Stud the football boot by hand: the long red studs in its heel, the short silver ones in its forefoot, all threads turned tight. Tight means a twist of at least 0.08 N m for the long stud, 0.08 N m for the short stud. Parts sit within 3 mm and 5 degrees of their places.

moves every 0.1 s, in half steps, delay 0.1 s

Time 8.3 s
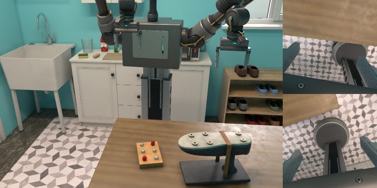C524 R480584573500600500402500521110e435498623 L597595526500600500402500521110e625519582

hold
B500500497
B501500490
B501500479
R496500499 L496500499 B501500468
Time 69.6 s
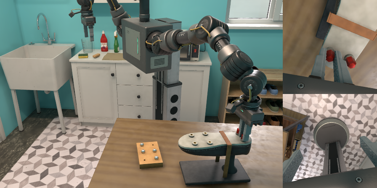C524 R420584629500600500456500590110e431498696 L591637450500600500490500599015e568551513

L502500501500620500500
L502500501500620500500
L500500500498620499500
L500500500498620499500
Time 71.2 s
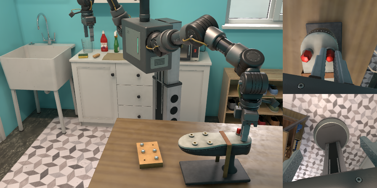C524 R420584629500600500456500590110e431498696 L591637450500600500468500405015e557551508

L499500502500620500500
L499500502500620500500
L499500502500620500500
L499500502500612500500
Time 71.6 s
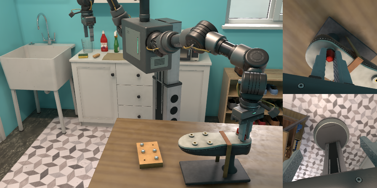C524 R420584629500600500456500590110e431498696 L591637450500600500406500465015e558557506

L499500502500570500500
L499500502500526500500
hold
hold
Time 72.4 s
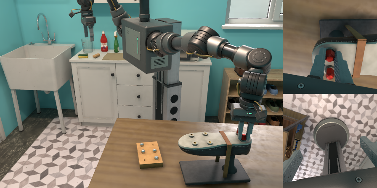C524 R420584629500600500456500590110e431498696 L591637450500600500402500518024e559561506

L500500500500472500500
L500498500500428500500
L500498500500394500500
L500498500500384500500
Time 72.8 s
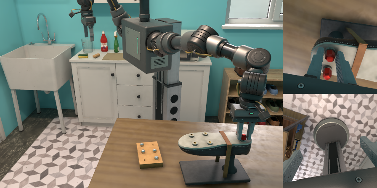C524 R420584629500600500456500590110e431498696 L591637450500600500400500503024e559559506

L499498502500382500500
L499498502500382500500
L500498500501382498500
L500498500501382498500
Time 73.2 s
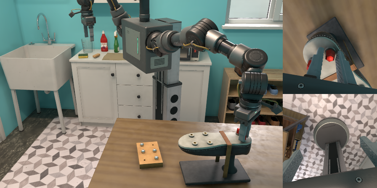C524 R420584629500600500456500590110e431498696 L591637450499600500440500420024e558553508

L500500500500384500500
L500500500498382499500
L500498500499384498500
L499498502501382498500
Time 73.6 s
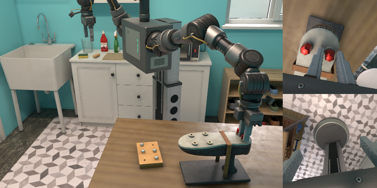C524 R420584629500600500456500590110e431498696 L591637450499600500513501401024e559548510

L500498500500384500500
L500500500500382500500
L500500500500384500500
L500500500501382498500
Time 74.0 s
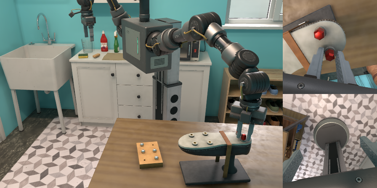C524 R420584629500600500456500590110e431498696 L591637450500600500590501455024e561546512

L500500500501382498500
L499500502501382498500
L500498500500384500500
L502498501500386500500
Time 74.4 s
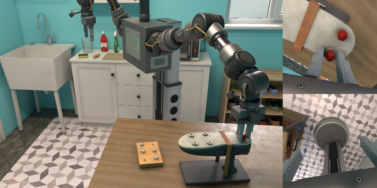C524 R420584629500600500456500590110e431498696 L591637450500600501595500531024e564546513

L502500501501386498500
L500500500501384498500
L498500499500382500500
L500500500500384500500e509514498
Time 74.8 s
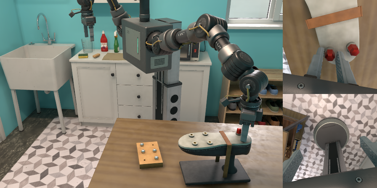C524 R420584629500600500456500590110e431498696 L591637450500600500528500596024e567549514

L499500502500408500486
L501500502501454498500
hold
hold
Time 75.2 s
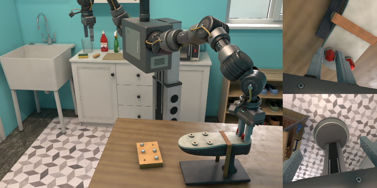C524 R420584629500600500456500590110e431498696 L591637450500600500466500594018e569552513

hold
hold
L500498500500526500495
L500498500500574500504
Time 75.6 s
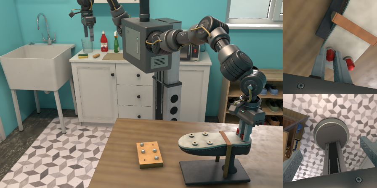C524 R420584629500600500456500590110e431498696 L591637450500600500468500595015e569552513

L500498500500608500500
L500498500500618500500
L500500500500618500500
L500500500500618500500
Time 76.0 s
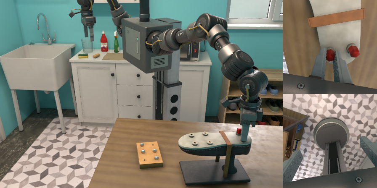C524 R420584629500600500456500590110e431498696 L591637450500600500533500595015e567548514

L499500502500618500500
L499500502500620500500
L499500502500618500500
L499500502500618500500
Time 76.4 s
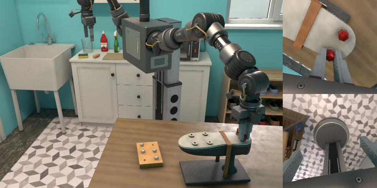C524 R420584629500600500456500590110e431498696 L591637450500600500597500524015e564546513

L499500502500618500500
L499500502500618500500
L500500500500618500500
L500500500500618500500
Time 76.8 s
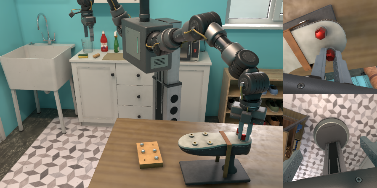C524 R420584629500600500456500590110e431498696 L591637450500600500587500450015e561546512

L500500500500620500500
L500500500500618500500
L500500500500616500500
L500500500500620500500
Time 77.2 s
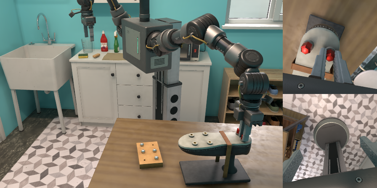C524 R420584629500600500456500590110e431498696 L591637450500600500506500400015e558549510

L500500500500618500500
L500500500500618500500
L500500500498618499500
L500500500498618499500
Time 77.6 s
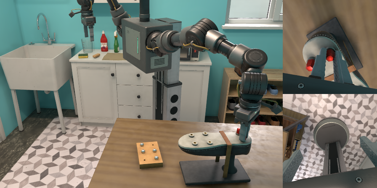C524 R420584629500600500456500590110e431498696 L591637450500600501426500432015e557554507

L500500500500616500500
L500500500500616500500
L500500500500592500500
L500500500500548500500
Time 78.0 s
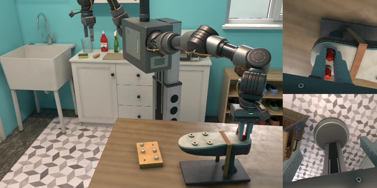C524 R420584629500600500456500590110e431498696 L591637450500600500401500511015e559560506

hold
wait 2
L500500500500498500510
L500500500500498500509
hold
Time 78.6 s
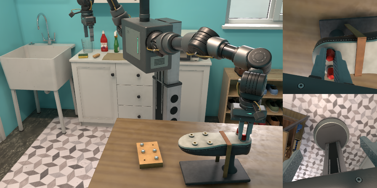C524 R420584629500600500456500590110e431498696 L591637450500600500403500523015e560562506

L500500500500500500500
L500500500500474500500
L500498500500428500500
L498496499500396500500
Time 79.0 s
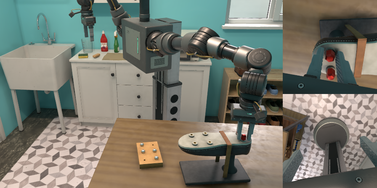C524 R420584629500600500456500590110e431498696 L591638450500600500402500520024e560561506

L499498502500384500500
L499498502500382500500
L499500502500380500500
L500500500499382498500
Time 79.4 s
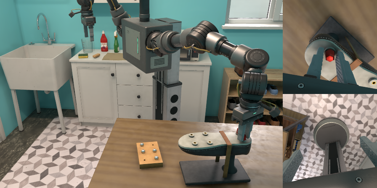C524 R420584629500600500456500590110e431498696 L591637450500600501421500438024e558555507

L500500500501382498500
L500498500500384500500
L500498500500382500500
L500498500499384498500
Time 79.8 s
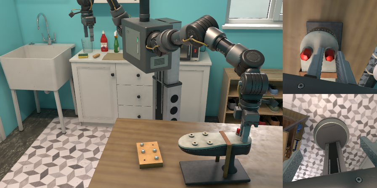C524 R420584629500600500456500590110e431498696 L591637450500600501486501401024e558550509

L500500500501384498500
L500498500500382500500
L500498500498384499500
L500498500499384498500
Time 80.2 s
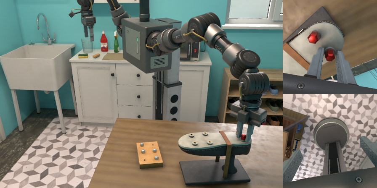C524 R420584629500600500456500590110e431498696 L591637450500600501567501426024e560547511

L501500502501382498500
L500500500500384500500
L500500500500384500500
L500500500500382500500
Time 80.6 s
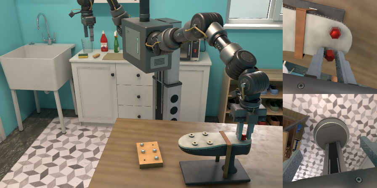C524 R420584629500600500456500590110e431498696 L591637450500600500600500504024e563546513

L500500500500382500500
L500500500501384498500
L499498502501382498500
L499500502500382500500
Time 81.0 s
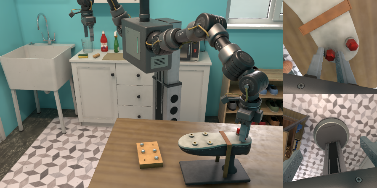C524 R420584629500600500456500590110e431498696 L591637450500600500553500585024e566548514

L502500501500384500500
L502500501502410501486
L499500502502456501500
hold
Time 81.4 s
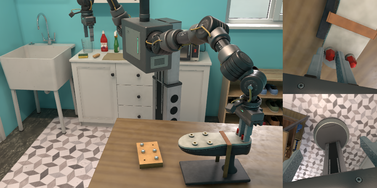C524 R420584629500600500456500590110e431498696 L591637450500600500481500598024e569552513

hold
hold
hold
L500498500500526500500
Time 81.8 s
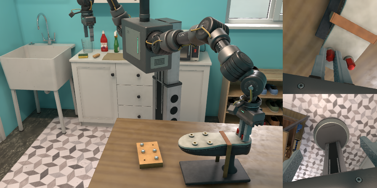C524 R420584629500600500456500590110e431498696 L591637450500600500471499596015e569553513

L500498500500572500500
L500498500498604499500
L500498500498614499500
L500500500500616500500
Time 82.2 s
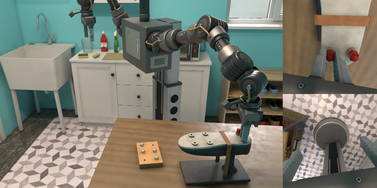C524 R420584629500600500456500590110e431498696 L591637450500600500525500597015e568550513

L500500500500616500500
L500500500500616500500
L500500500500618500500
L500500500500616500500
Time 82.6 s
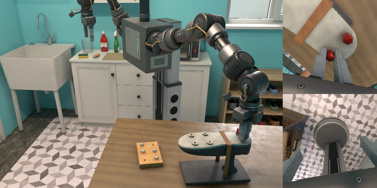C524 R420584629500600500456500590110e431498696 L591637450500600501590500544015e565547513

L500500500500616500500
L500500500500614500500
L500500500500614500500
L500500500500614500500
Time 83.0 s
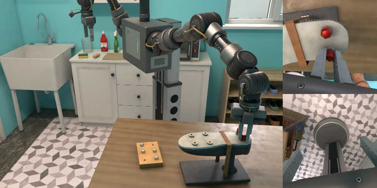C524 R420584629500600500456500590110e431498696 L591637450500600500595500470015e561546512

L500500500500614500500
L500500500500616500500
L500500500500618500500
L500500500500614500500
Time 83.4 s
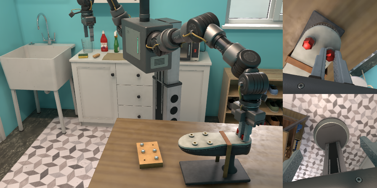C524 R420584629500600500456500590110e431498696 L591638450500600500530500405015e559547510

L500500500500616500500e494528486
L500500500502612501500
L500500500500608500500
L500500500500592500500
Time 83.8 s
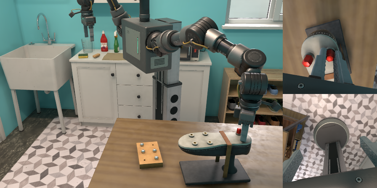C524 R420584629500600500456500590110e431498696 L591638450500600500457500410015e557552508

L500500500500574500500
L500500500500546500500
L499500502500520500500
hold
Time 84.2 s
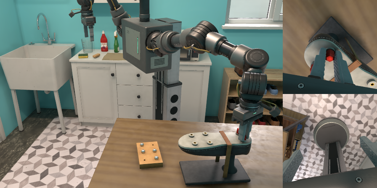C524 R420584629500600500456500590110e431498696 L591638450500600500416500445016e558556507

hold
L500500500500502500514
hold
hold
hold
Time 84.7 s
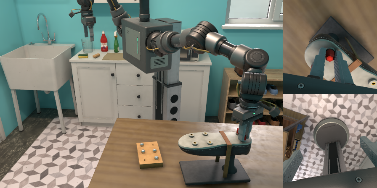C524 R420584629500600500456500590110e431498696 L591638450500600500415500447024e558556507

L500498500500496500500
L499486502500476500500
L499470502500452500500
L499458502500426500500
